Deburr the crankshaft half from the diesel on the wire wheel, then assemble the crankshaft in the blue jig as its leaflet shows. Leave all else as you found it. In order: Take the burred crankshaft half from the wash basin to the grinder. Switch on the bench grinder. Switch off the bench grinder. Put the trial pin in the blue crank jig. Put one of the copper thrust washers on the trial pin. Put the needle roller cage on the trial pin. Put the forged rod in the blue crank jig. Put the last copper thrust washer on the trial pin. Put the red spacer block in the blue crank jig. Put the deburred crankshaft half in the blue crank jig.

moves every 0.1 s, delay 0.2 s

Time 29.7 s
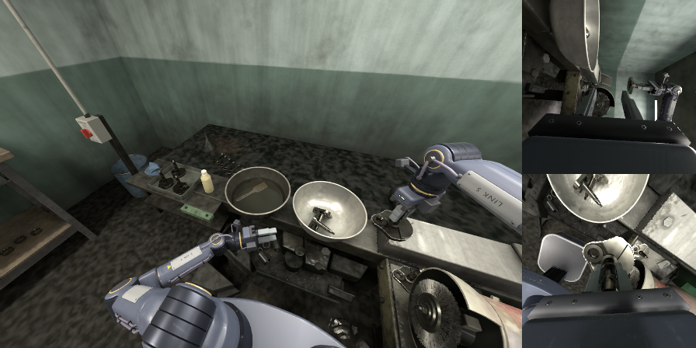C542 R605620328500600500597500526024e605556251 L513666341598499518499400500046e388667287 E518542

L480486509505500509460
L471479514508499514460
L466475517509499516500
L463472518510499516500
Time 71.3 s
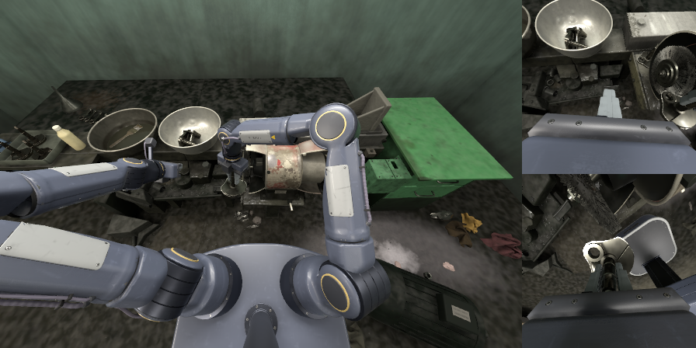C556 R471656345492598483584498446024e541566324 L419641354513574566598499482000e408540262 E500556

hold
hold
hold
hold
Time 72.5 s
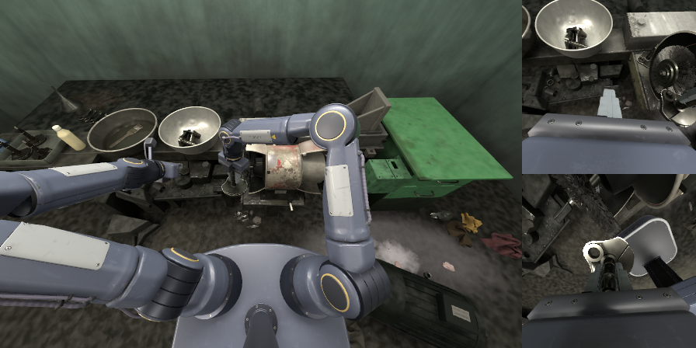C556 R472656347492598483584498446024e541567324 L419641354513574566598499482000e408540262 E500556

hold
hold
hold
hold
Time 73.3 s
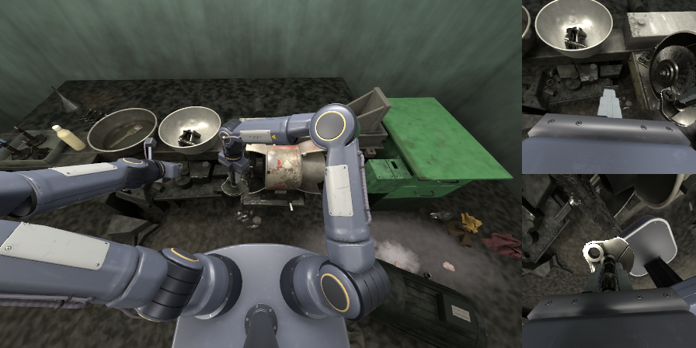C556 R472656347492598483584498446024e541567324 L419641354513574566598499482000e408540262 E500556

hold
hold
hold
hold
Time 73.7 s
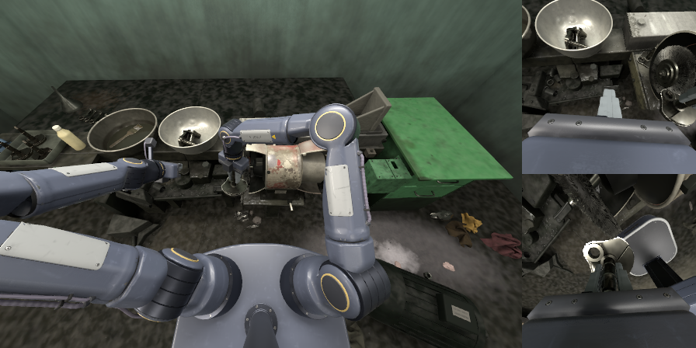C556 R472656347492598483584498446024e541567324 L419641354513574566598499482000e408540262 E500556

hold
hold
R502495501
hold
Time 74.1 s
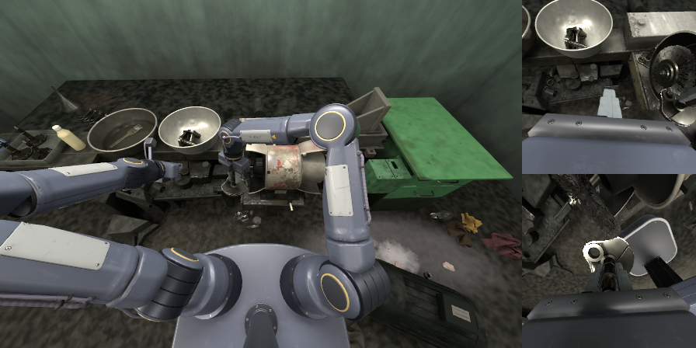C556 R472656347492598483584498446024e541567324 L419641354513574566598499482000e408540262 E500556

hold
hold
hold
hold
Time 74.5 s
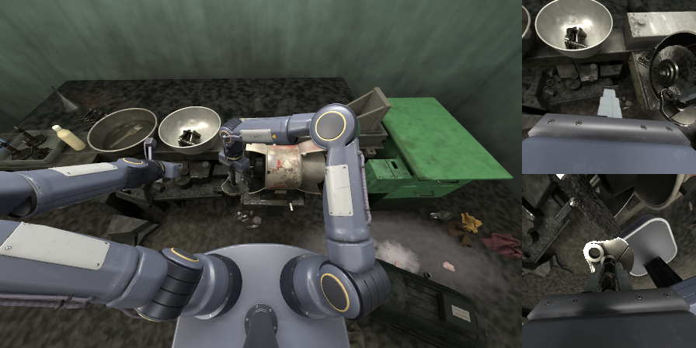C556 R472656347491598483584498446024e542567324 L419641354513574566598499482000e408540262 E500556

R501496500
hold
hold
R501496499
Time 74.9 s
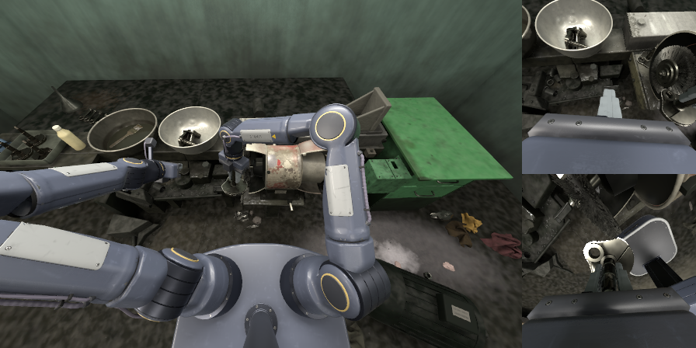C556 R472656347491598483584498446024e542567324 L419641354513574566598499482000e408540262 E500556

hold
hold
hold
hold
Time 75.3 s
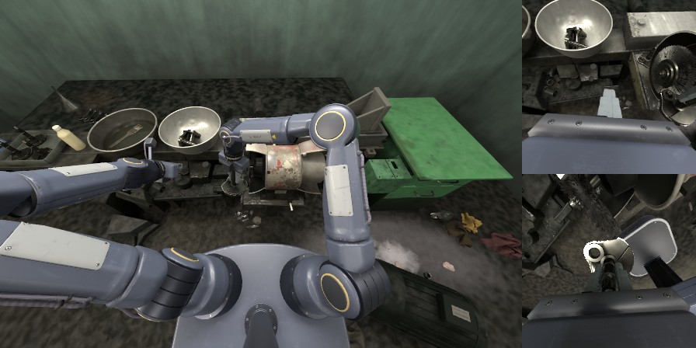C556 R472656347492598483584498446024e541567324 L419641354513574566598499482000e408540262 E500556

hold
hold
hold
hold
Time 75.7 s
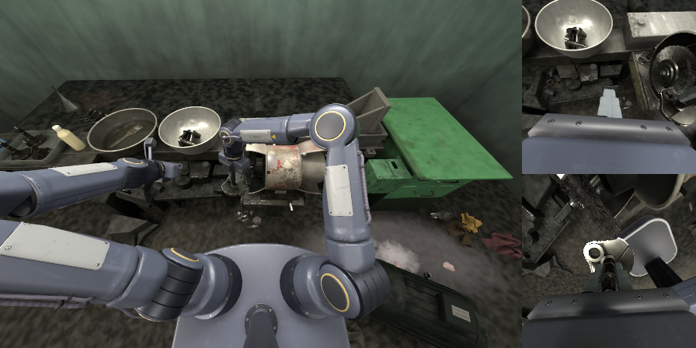C556 R472656347492598483584498446024e541567324 L419641354513574566598499482000e408540262 E500556

R501496500
hold
hold
hold
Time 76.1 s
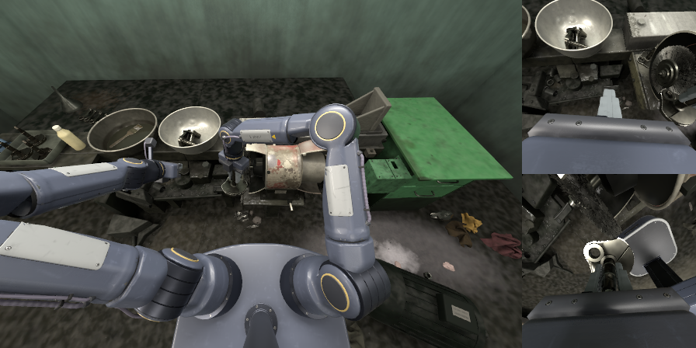C556 R472656347492598483584498446024e541567324 L419641354513574566598499482000e408540262 E500556

hold
hold
hold
R501494501
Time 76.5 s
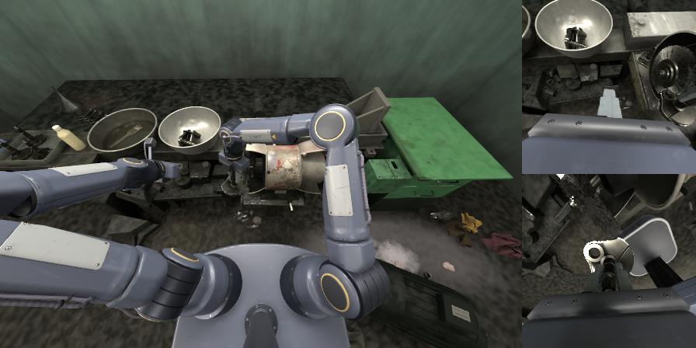C556 R472656347492598483584498446024e541567324 L419641354513574566598499482000e408540262 E500556

R501492501
hold
hold
R503496499
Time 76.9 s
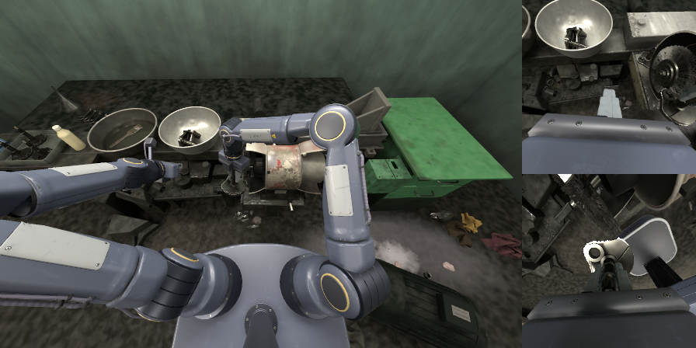C556 R472655348492598483584498446024e541567324 L419641354513574566598499482000e408540262 E500556

R505496498
R507495498
R506495497
R505495496
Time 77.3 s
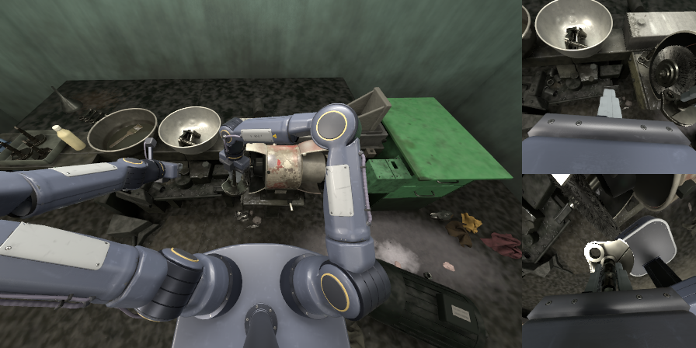C556 R473655347492598483584498446024e542567324 L419641354513574566598499482000e408540262 E500556

R505496496
R504496498
hold
hold
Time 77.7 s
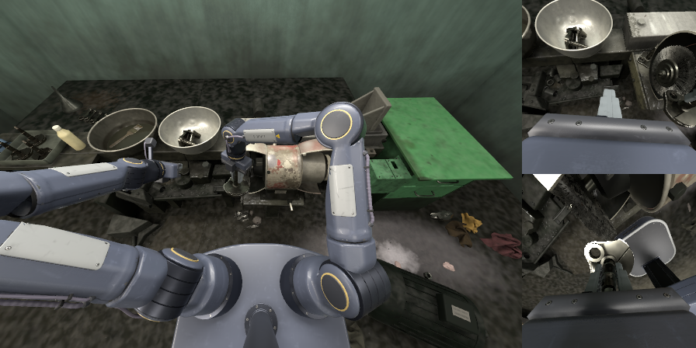C556 R475655347492598484584498446024e544565323 L419641354513574566598499482000e408540262 E500556

hold
R501496499499500501500
hold
hold
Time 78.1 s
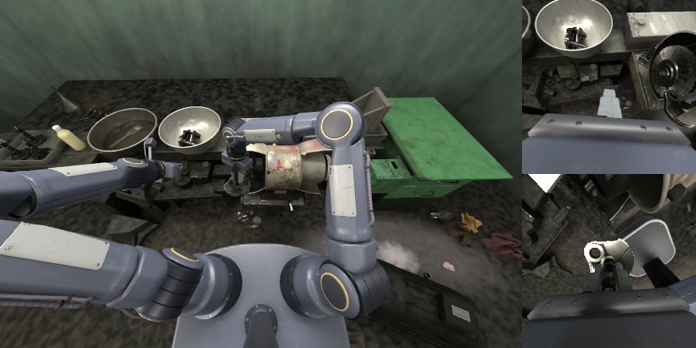C556 R475655347492598483584498446024e544565323 L419641354513574566598499482000e408540262 E500556

hold
hold
hold
hold
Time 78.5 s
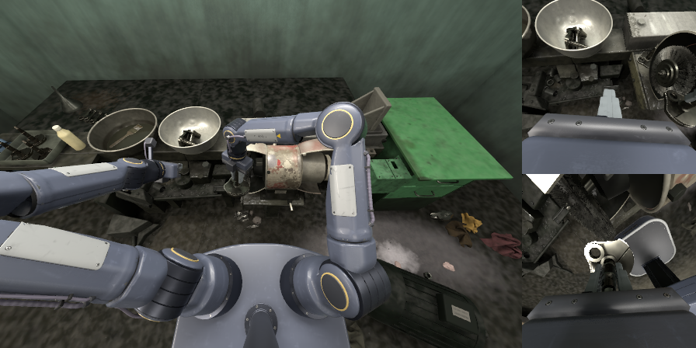C556 R475655347491598483584498446024e544566324 L419641354513574566598499482000e408540262 E500556

hold
R501496500
hold
hold
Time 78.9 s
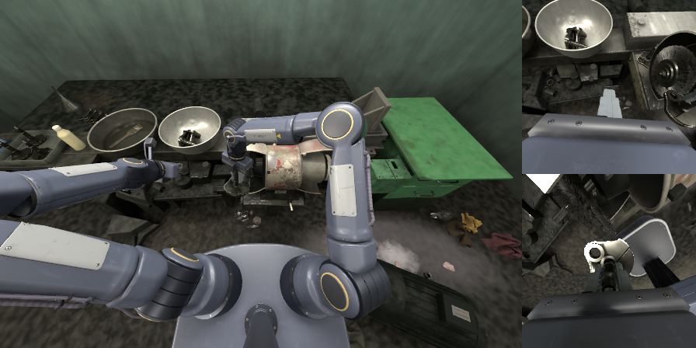C556 R475655347491598483584498446024e544566324 L419641354513574566598499482000e408540262 E500556

hold
hold
hold
R501496500
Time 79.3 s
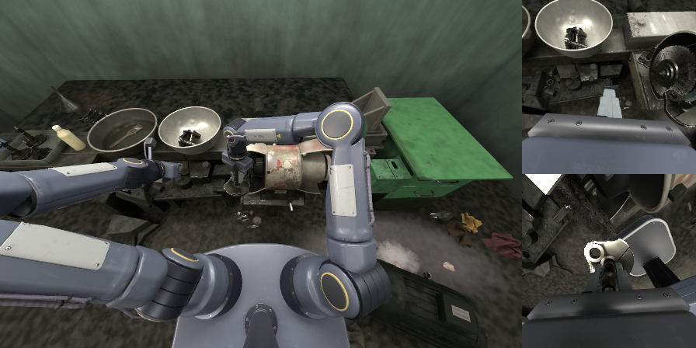C556 R475655347491598483584498446024e544566324 L419641354513574566598499482000e408540262 E500556

hold
hold
R502495500
hold
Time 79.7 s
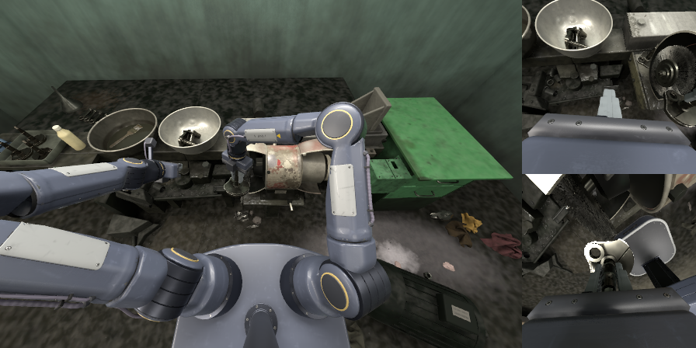C556 R475655347491598483584498446024e544566324 L419641354513574566598499482000e408540262 E500556

hold
R501496500
hold
hold
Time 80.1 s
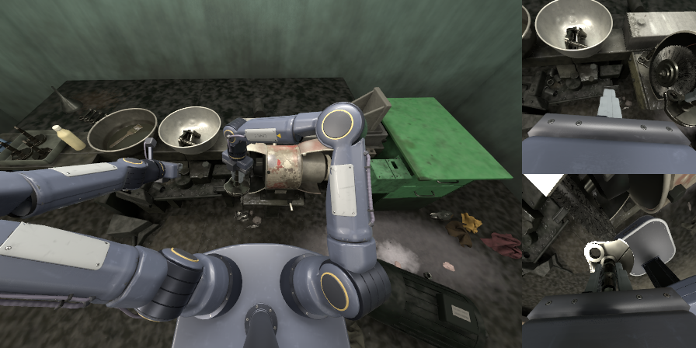C556 R475655347491598483584498446024e545566324 L419641354513574566598499482000e408540262 E500556

hold
hold
hold
hold
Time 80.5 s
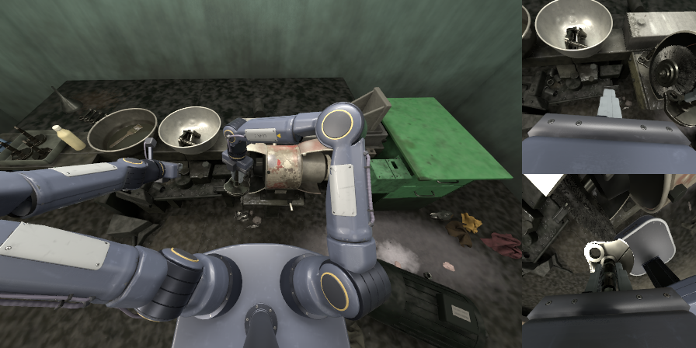C556 R475655347491598482584498446024e545566324 L419641354513574566598499482000e408540262 E500556

hold
hold
hold
hold
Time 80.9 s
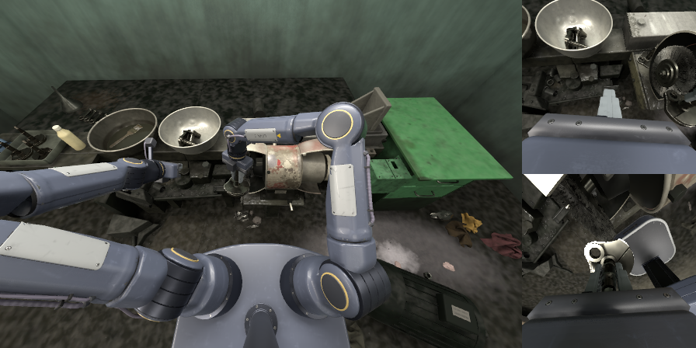C556 R475655347491598482584498446024e545566324 L419641354513574566598499482000e408540262 E500556

hold
hold
hold
hold
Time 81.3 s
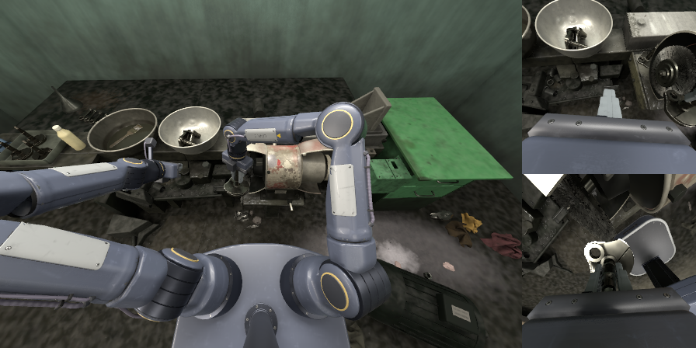C556 R475655347491598482584498446024e545566324 L419641354513574566598499482000e408540262 E500556

hold
hold
hold
hold
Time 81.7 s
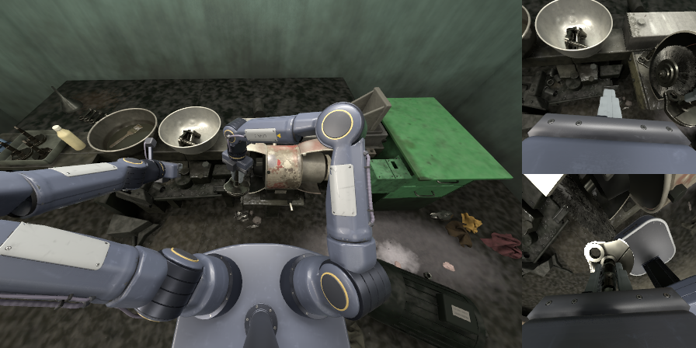C556 R475655347491598482584498446024e545566324 L419641354513574566598499482000e408540262 E500556

hold
R501496499
R500495497
R499495494501501500500
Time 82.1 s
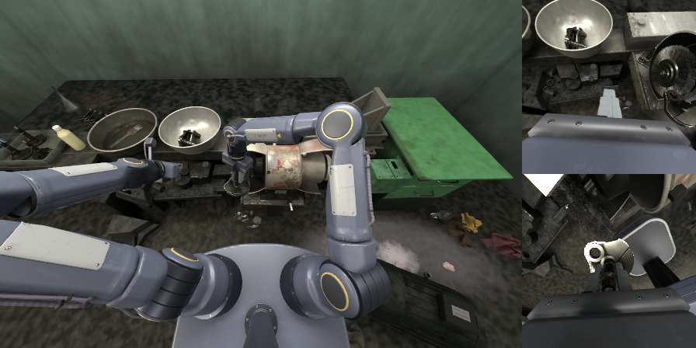C556 R475655347491598482584498446024e545566324 L419641354513574566598499482000e408540262 E500556

R496498492501506501500
R495502492502512502500
R497505494503516502500
R499505496504517502500
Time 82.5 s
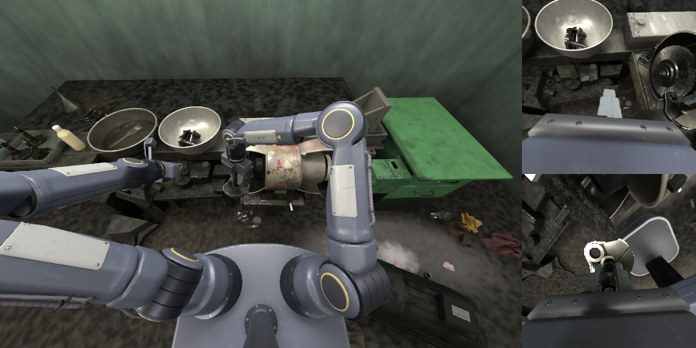C556 R474656345490598485581500441024e544565323 L419641354513574566598499482000e408540262 E500556

R500505497504516502500
R499505498504516502500
R501505499503516502500
R503504501503515502500
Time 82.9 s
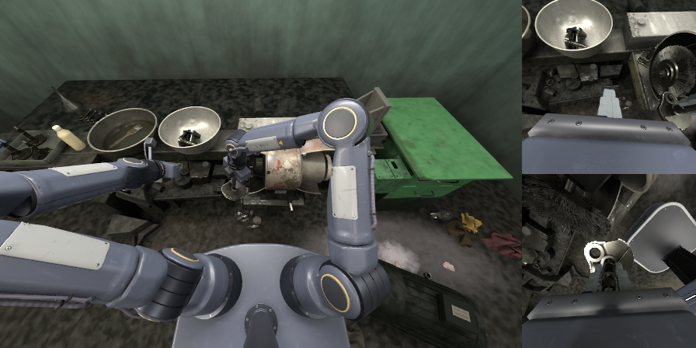C556 R473660344485599495565506424024e544561320 L419641354513574566598499482000e408540262 E500556

R503501501502509502500
hold
hold
hold
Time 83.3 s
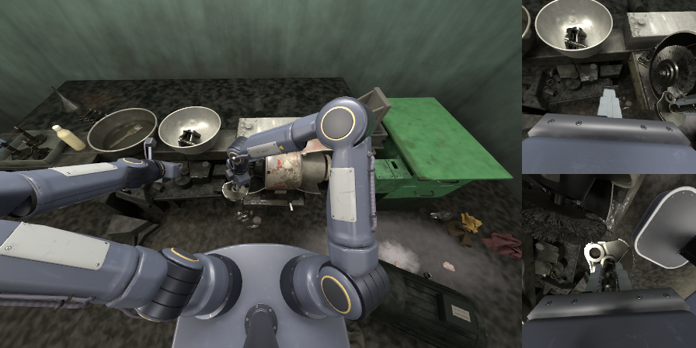C556 R474663344482598501550510414024e542559318 L419641354513574566598499482000e408540262 E500556

hold
hold
R501496499500501501500
hold
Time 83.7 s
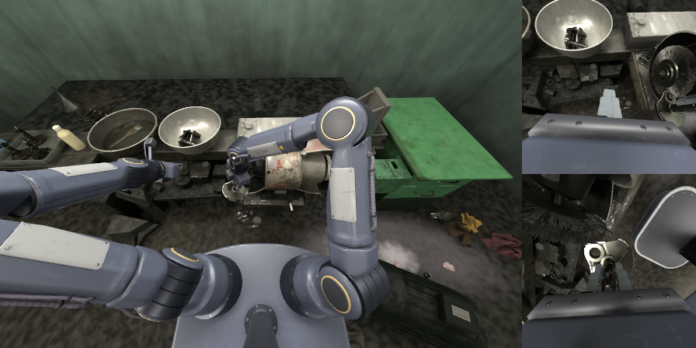C556 R474663344482598501551510414024e542559318 L419641354513574566598499482000e408540262 E500556

hold
R501495499
hold
hold
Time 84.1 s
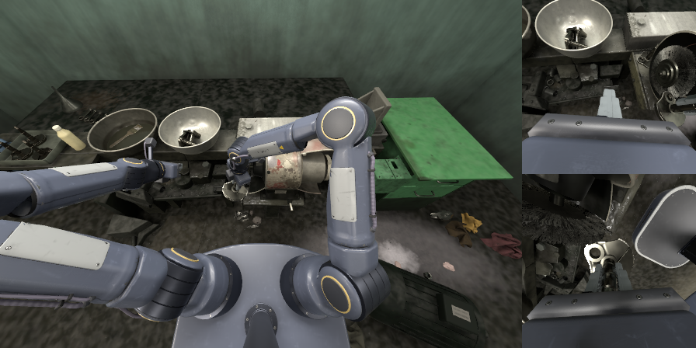C556 R474663344482598501550510414024e542558318 L419641354513574566598499482000e408540262 E500556

hold
hold
hold
hold
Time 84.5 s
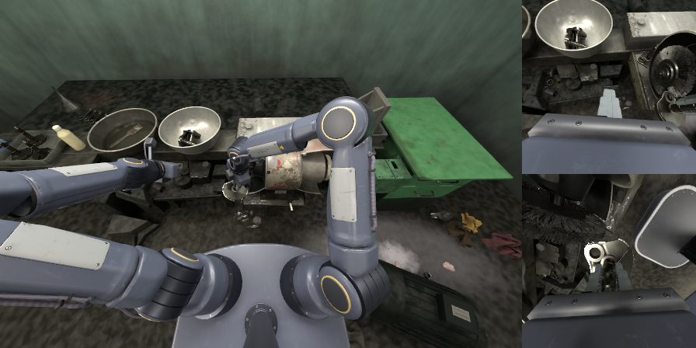C556 R474663344482598501550510414024e542558318 L419641354513574566598499482000e408540262 E500556

hold
hold
hold
hold
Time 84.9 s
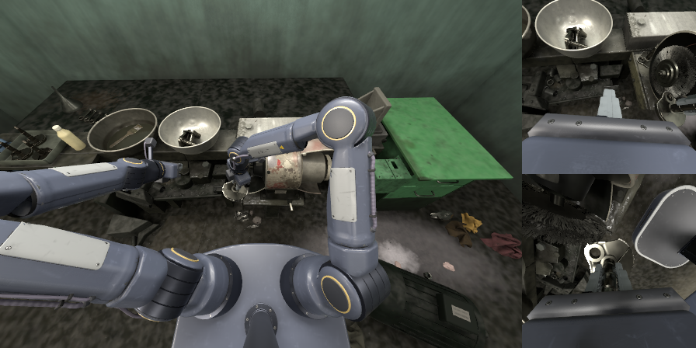C556 R474663344482598501550510414024e542558318 L419641354513574566598499482000e408540262 E500556

R503496499501498499500
R505495499502496498500
R505495499
R504495499501499500500
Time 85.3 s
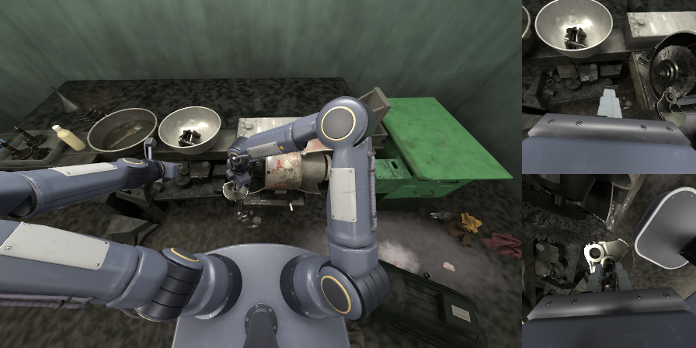C556 R474663344483599502551510415024e542558318 L419641354513574566598499482000e408540262 E500556

R503496499
R503496499
hold
hold
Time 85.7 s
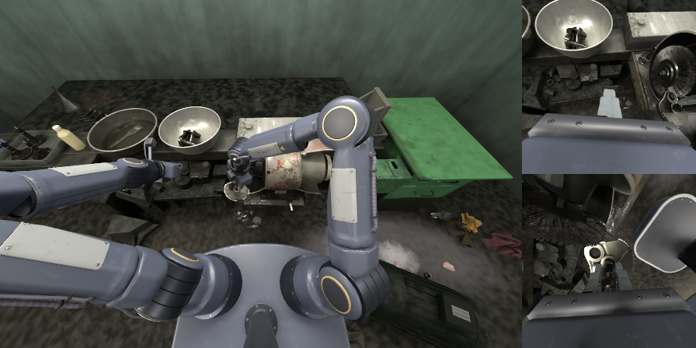C556 R475663344484599503553511416024e542557317 L419641354513574566598499482000e408540262 E500556

hold
hold
hold
hold
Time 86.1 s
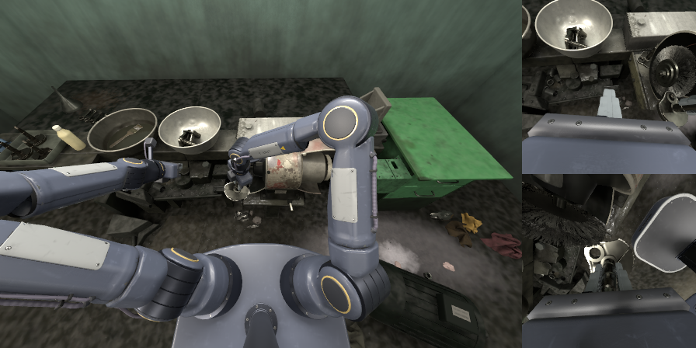C556 R476663344484599503553511416024e543558317 L419641354513574566598499482000e408540262 E500556

hold
hold
hold
hold
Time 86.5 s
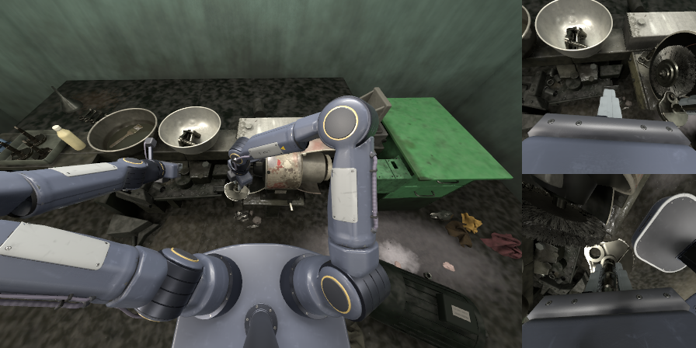C556 R476663344484599503553511416024e543558317 L419641354513574566598499482000e408540262 E500556

hold
hold
hold
hold
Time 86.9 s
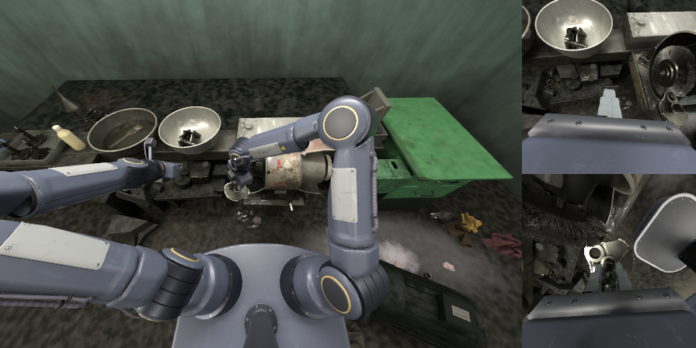C556 R476663344484599503553511416024e543558317 L419641354513574566598499482000e408540262 E500556

hold
hold
hold
hold
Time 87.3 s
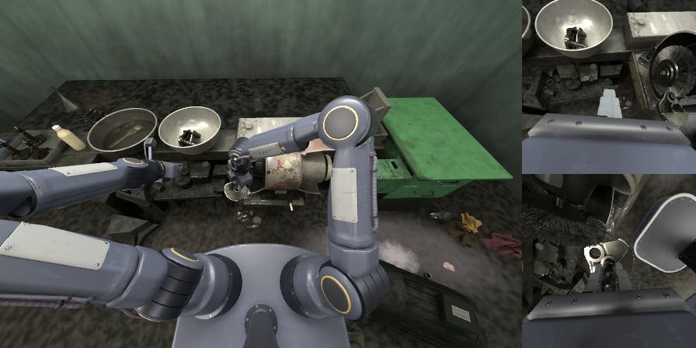C556 R476663344484599503553511416024e543558317 L419641354513574566598499482000e408540262 E500556

hold
hold
hold
hold
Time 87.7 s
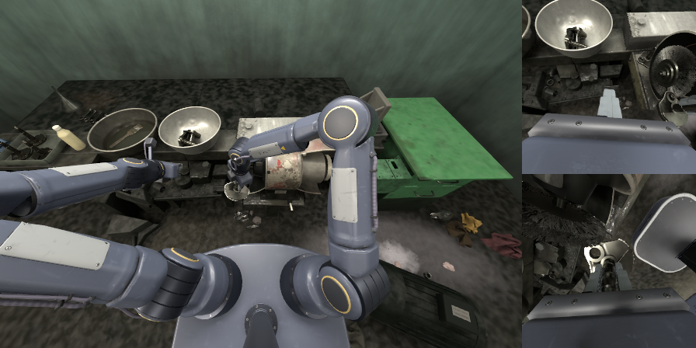C556 R476663344484599503553511416024e543558317 L419641354513574566598499482000e408540262 E500556

R501495499500501500500
R500495501499505500500
R499495502498509500500
R498495502497514500500
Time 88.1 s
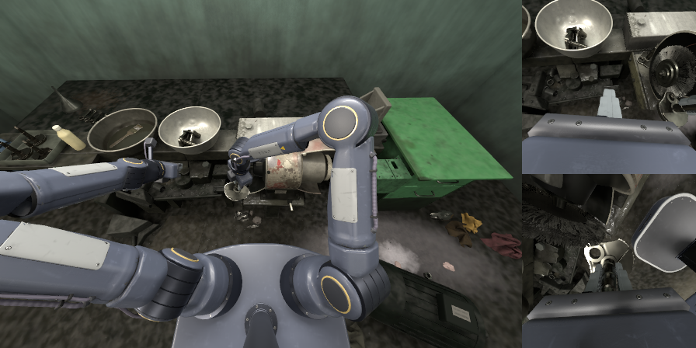C556 R475663344484599503552511416024e543557317 L419641354513574566598499482000e408540262 E500556

R497495502497517500500e495503502
R496495502496518500500e497506505
R497495503497516500500e497505504
R498495502497513500500
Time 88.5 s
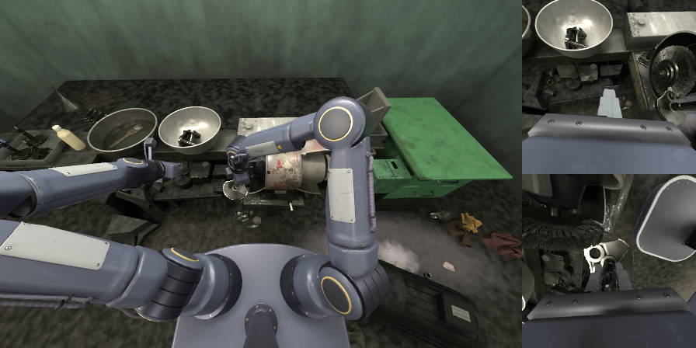C556 R474662345485599502534507406024e541558317 L419641354513574566598499482000e408540262 E500556

R499494501498510500500
R500495500
R501495500500502500500
hold
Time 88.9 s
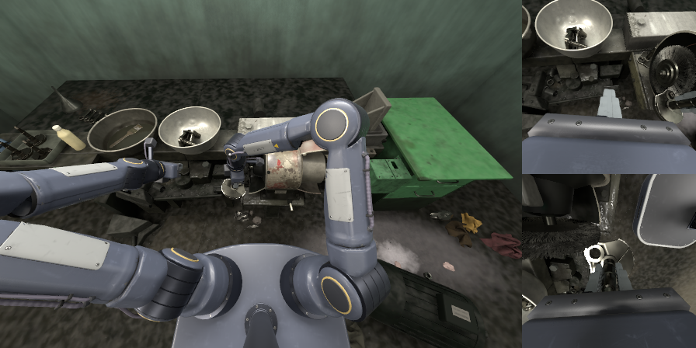C556 R472662346485599501518503402024e540559318 L419641354513574566598499482000e408540262 E500556

hold
R502496499
hold
hold
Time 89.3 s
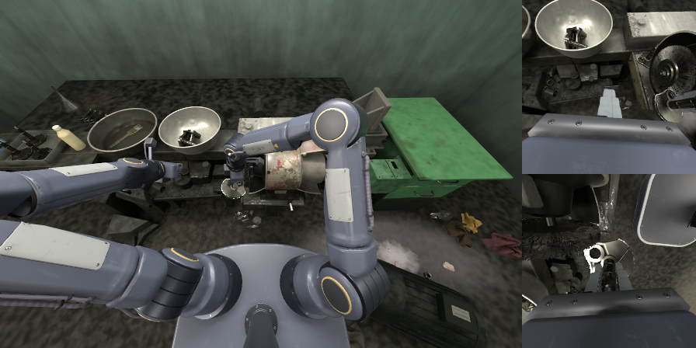C556 R472662347485599501517503402024e539559318 L419641354513574566598499482000e408540262 E500556

hold
hold
hold
hold
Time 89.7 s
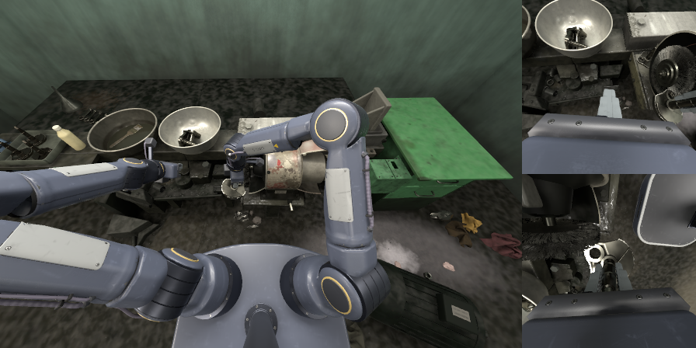C556 R472662347485599501517503402024e539559318 L419641354513574566598499482000e408540262 E500556

hold
hold
hold
hold
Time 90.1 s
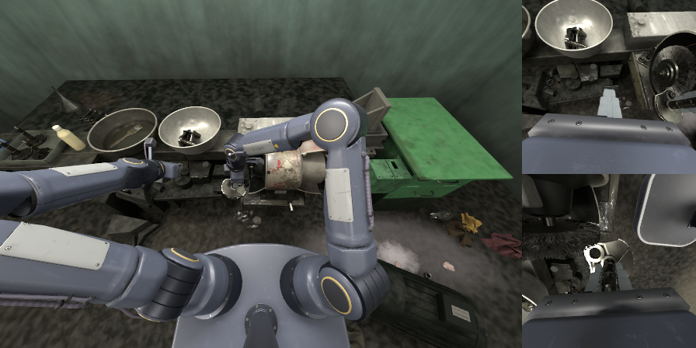C556 R472662347485599501517503402024e539559318 L419641354513574566598499482000e408540262 E500556

hold
hold
hold
hold
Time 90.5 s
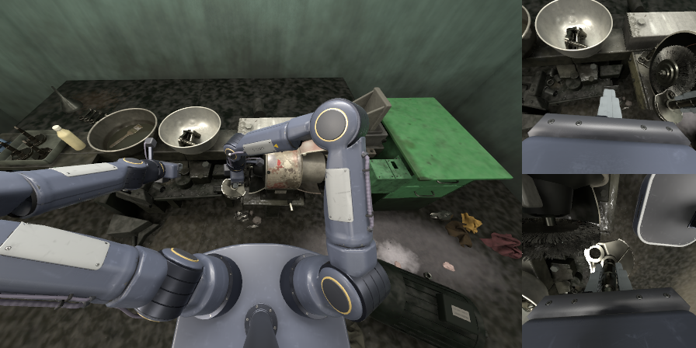C556 R472662347485599501517503402024e539559318 L419641354513574566598499482000e408540262 E500556

hold
hold
hold
hold
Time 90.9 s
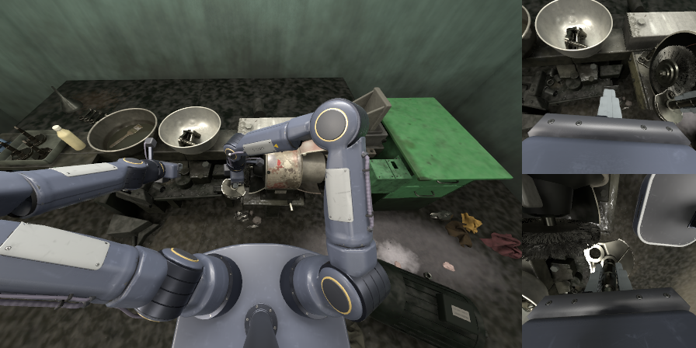C556 R472662347485599501517503402024e539559318 L419641354513574566598499482000e408540262 E500556

hold
hold
hold
R501495499
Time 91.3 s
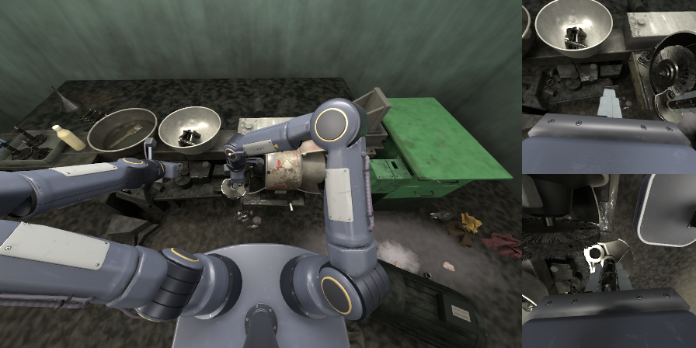C556 R472662347485599501517503402024e539559318 L419641354513574566598499482000e408540262 E500556

R499495499
R497495500
R495490506501497501500
R493484512501494501500 L501499499
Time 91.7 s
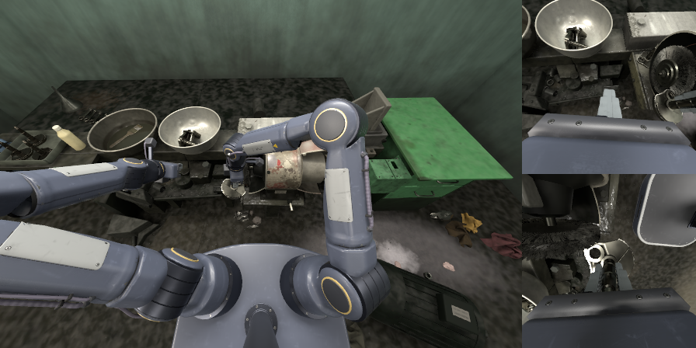C556 R472662347485599501517503401024e539559318 L419641354513574566598499482000e408540262 E500556

R493481517502492501500
R493481518502492501500
R495481519502493501500
R496481520501493501500
